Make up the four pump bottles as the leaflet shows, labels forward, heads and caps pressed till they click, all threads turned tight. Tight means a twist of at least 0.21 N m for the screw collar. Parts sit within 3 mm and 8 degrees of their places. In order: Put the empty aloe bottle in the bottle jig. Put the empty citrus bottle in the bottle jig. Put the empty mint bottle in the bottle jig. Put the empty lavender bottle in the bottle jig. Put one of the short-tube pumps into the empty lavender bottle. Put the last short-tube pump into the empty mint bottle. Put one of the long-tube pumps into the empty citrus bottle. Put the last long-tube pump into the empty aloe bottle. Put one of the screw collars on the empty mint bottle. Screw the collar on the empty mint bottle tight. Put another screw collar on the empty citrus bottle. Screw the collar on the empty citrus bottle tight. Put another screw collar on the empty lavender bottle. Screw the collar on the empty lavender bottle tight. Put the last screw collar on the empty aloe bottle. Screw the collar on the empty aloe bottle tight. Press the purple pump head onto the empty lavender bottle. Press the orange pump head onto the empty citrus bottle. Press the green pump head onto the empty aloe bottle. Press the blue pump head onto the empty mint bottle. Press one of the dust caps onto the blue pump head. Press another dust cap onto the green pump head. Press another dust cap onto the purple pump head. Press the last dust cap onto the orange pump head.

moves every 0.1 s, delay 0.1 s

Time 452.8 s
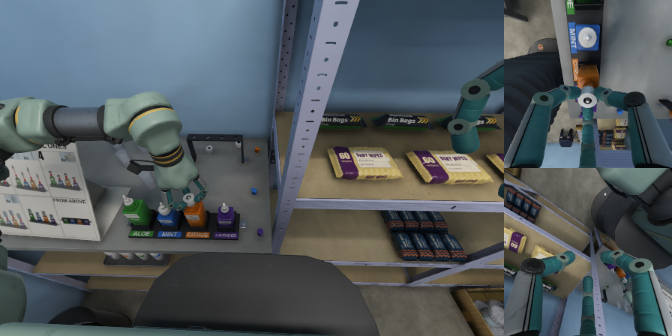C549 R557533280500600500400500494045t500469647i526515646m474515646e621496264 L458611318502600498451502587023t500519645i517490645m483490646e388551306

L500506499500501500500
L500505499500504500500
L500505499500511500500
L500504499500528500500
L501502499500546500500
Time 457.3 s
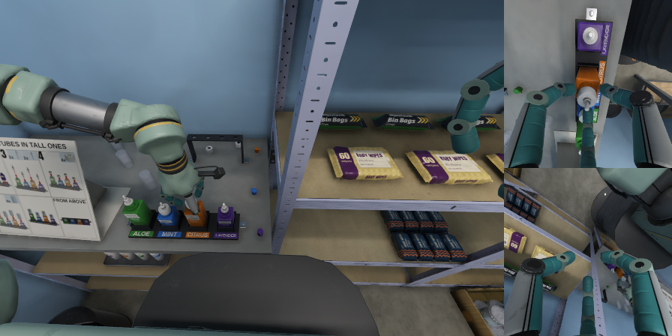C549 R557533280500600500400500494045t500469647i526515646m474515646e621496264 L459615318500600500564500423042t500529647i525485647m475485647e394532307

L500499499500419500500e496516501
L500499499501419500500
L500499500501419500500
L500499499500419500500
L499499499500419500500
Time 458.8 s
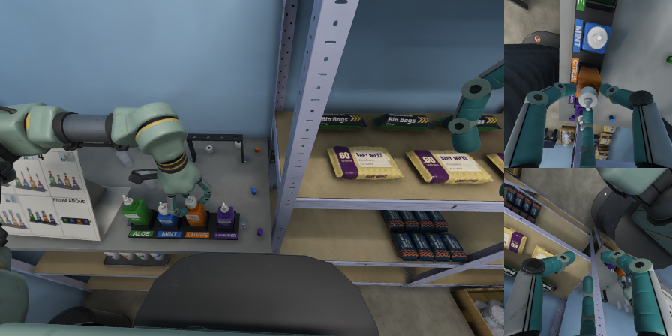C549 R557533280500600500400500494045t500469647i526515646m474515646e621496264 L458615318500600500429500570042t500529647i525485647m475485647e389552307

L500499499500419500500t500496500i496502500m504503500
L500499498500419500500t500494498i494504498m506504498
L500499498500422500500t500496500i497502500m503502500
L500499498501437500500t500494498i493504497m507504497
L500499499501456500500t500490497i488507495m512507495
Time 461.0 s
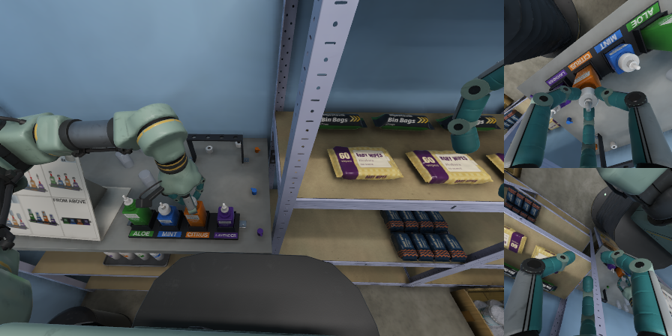C549 R557533280500600500400500494045t500469647i526515646m474515646e621496264 L458615318500600500401500517023t500520645i516489644m482491645e389558306

L499500499500578500500
L499500499500578500500
L500500499500577500500
L500500499500577500500
L500500499500577500500
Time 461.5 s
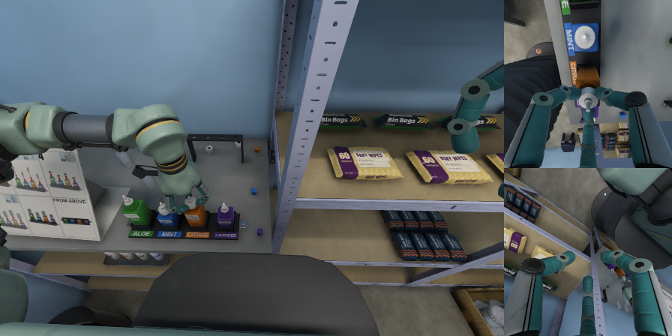C549 R557533280500600500400500494045t500469647i526515646m474515646e621496264 L458616318500600500464500593023t500520645i516490644m482491645e389551307

L500500499500578500500e504479501
L500500499500578500500i482513490m522509488
L500500499500578500500
L500500499500578500500
L500500499500578500500
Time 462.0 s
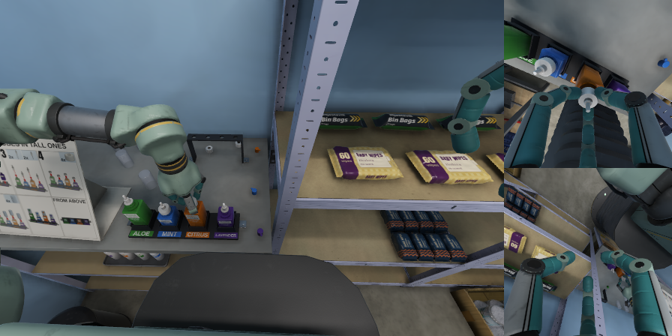C549 R557533280500600500400500494045t500469647i526515646m474515646e621496264 L458615318500600500562500579023t500520645i517490645m483490645e390543307

L500500498500577501500
L500500498500577501500
L500500498500578500500
L500500498500578500500
L500500498500578500500
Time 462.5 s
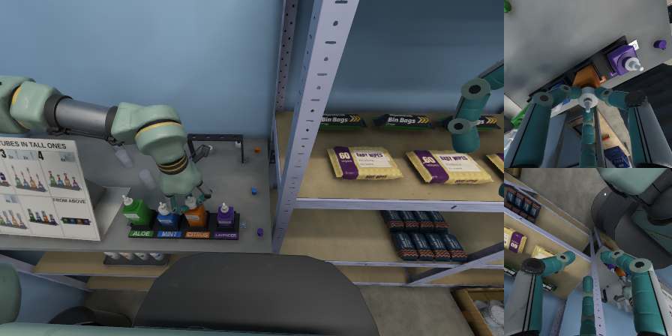C549 R557533280500600500400500494045t500469647i526515646m474515646e621496264 L459616318500600500599500488023t500520645i517490645m483490645e392537307

L500500498500578500500e508482501
L500500498500578500500
L499500499500578500500
L499500499500577500500
L499500499500577501500
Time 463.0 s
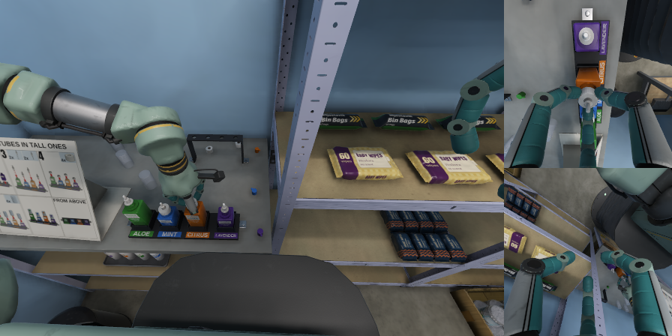C549 R557533280500600500400500494045t500469647i526515646m474515646e621496264 L459616318500600500540500408023t500520645i517490645m483490645e394530307

L499500498500577501500
L499500498500578501500i481512488m521511488
L500500498500574500500t500489495i485509492m516508492
L499500499499554500500t500496499i495503498m506503498
L499500499500530500500t500501500i501500500m500499500
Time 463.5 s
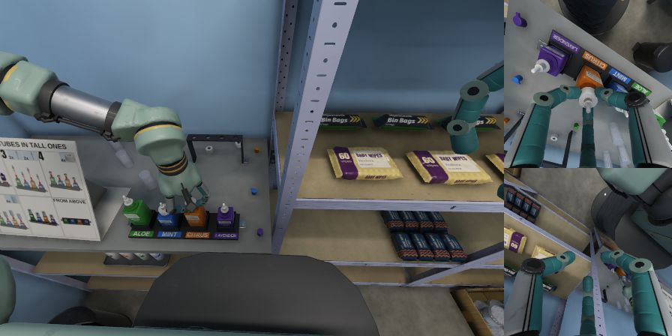C549 R557533280500600500400500494045t500469647i526515646m474515646e621496264 L458616318500600500442500418023t500520645i517490645m483490645e397525307

L499499499500510500500t500502500i502499500m499499500
L499498499500497500500t500503500i503499500m498498500
L500498499500474500500t500504500i503499500m497498500
L500498499500451500500i503499500
L500498499500433500500
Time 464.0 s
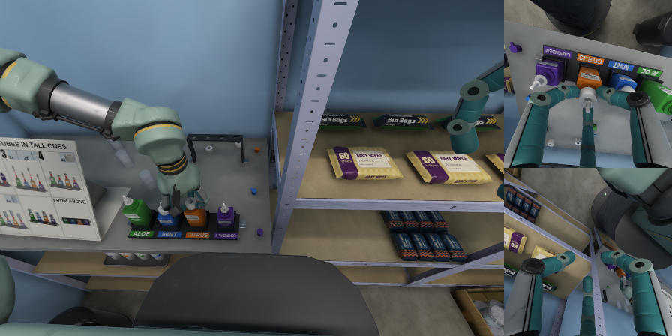C549 R557533280500600500400500494045t500469647i526515646m474515646e621497264 L458616318500600500428500431031t500523645i520488645m480488646e397524307

L500498499500424500500t500502500i503499500m498499500e495512501
L500499499500420500500t500503501i503498501m498499501
L500499499501419500500m497499501
L500499499500419500500t500502501m498499501
L500499499501419500500
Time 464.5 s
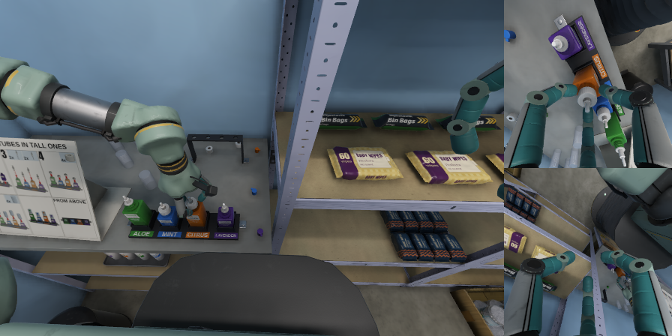C549 R557533280500600500400500494045t500469647i526515646m474515646e621496264 L458616318500600500516500401039t500527646i524486646m477487646e395529307

L500499499500419500500t500501500m499499500
L500499499500419500500i501500500
L500499499500419500500
L500499499501419500500e495514500
L500499499501419500500
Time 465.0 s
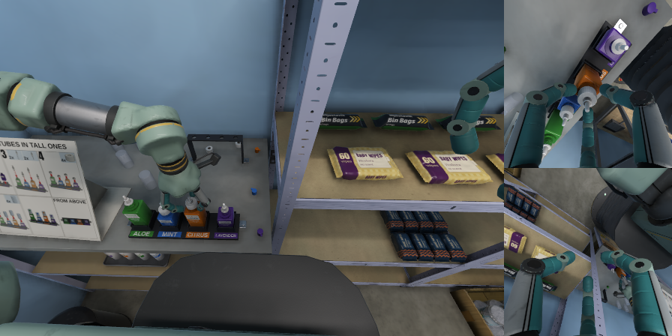C549 R557533280500600500400500494045t500469647i526515646m474515646e621496264 L459616318500600500594500467041t500529646i525486646m475486647e393536307

L500499499500419500500
L500499499500418500500
L499499499500418500500
L499499499500419500500
L499499499500419500500
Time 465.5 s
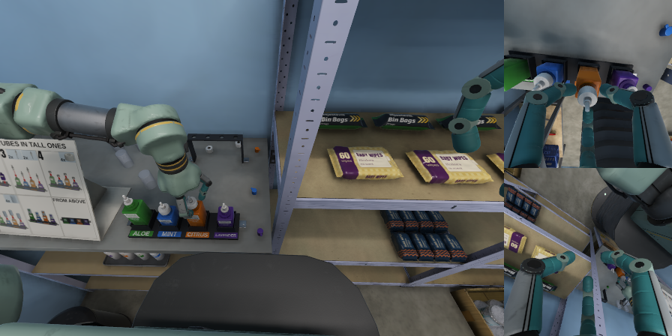C549 R557533280500600500400500494045t500469647i526515646m474515646e621496264 L459615318500600500573500568042t500529646i525486646m475485647e391542307

L500499499500419500500
L500499499500419500500
L500499499500419500500
L499499499500419500500e499517500
L499499499500419500500
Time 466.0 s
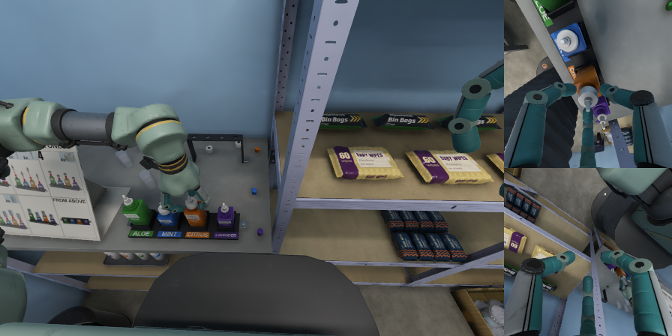C549 R557533280500600500400500494045t500469647i526515646m474515646e621496264 L459615318500600500475500597042t500529646i525486646m475485647e390550307

L499499499500419500500
L500499499500419500500
L500499499500419500500t500496500i497501500m504502500
L500499499500419500500t500497499i497502499m504502499
L500499499500422500500t500491497i489506496m512507495
